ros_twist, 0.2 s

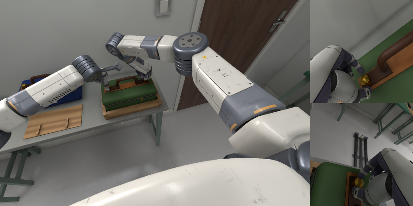R 629 -127 158, 0 0 -100, -37 -93 0, 8, tips 15 31 124, 15 62 125, 6 44 67, -10 41 59, -21 40 53. L 629 73 159, 1 -1 -100, -100 4 -1, 18, tips 15 -24 125, 15 -70 125, 7 -43 74, -10 -40 66, -22 -39 60. Base. Camera 121 -23 634, 56 -18 -81, -30 -95 0

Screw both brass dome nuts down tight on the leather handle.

right_twist: {linear: {x: 0.001, y: -0.005, z: 0.004}, angular: {x: 0.00, y: 0.01, z: 0.10}}
right_gripper: {position: 0.000}
right_thumb: {thumb_x: -0.007, thumb_y: -0.046, thumb_z: 0.015}
right_index: {index_x: -0.009, index_y: 0.053, index_z: 0.020}
right_middle: {middle_x: 0.000, middle_y: 0.000, middle_z: 0.013}
right_ring: {ring_x: 0.000, ring_y: -0.004, ring_z: 0.013}
right_little: {little_x: -0.001, little_y: -0.004, little_z: 0.010}
left_twist: {linear: {x: 0.002, y: 0.004, z: -0.001}, angular: {x: -0.02, y: -0.02, z: -0.12}}
left_gripper: {position: 0.010}
left_thumb: {thumb_x: 0.000, thumb_y: -0.030, thumb_z: 0.000}
left_index: {index_x: 0.000, index_y: 0.021, index_z: -0.001}
left_middle: {middle_x: 0.000, middle_y: 0.000, middle_z: 0.000}
left_ring: {ring_x: 0.000, ring_y: 0.000, ring_z: 0.000}
left_little: {little_x: 0.000, little_y: 0.000, little_z: 0.000}
cmd_vel: {linear: {x: 0.000, y: 0.000}, angular: {z: 0.00}}
